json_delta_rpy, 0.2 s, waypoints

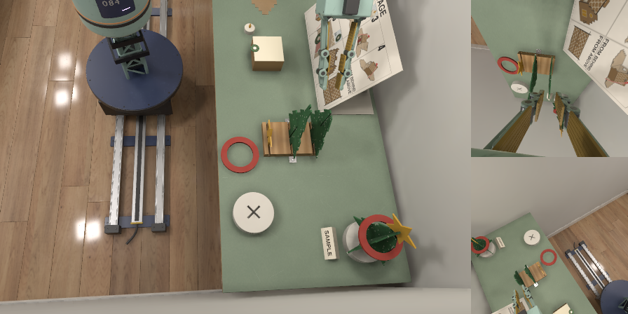R 768 463 232, 66 -24 -71, 35 94 0, 32. Base. Camera 1125 -42 1042, -28 20 -94, 38 92 8

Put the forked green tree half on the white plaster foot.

{"arm": {"position": {"x": 11.3, "y": -2.0, "z": -9.6}, "rotation": {"roll": -1.9, "pitch": -0.9, "yaw": 0.5}}, "base": {"forward": 0.6, "left": -0.1, "turn_left": 0.0}}
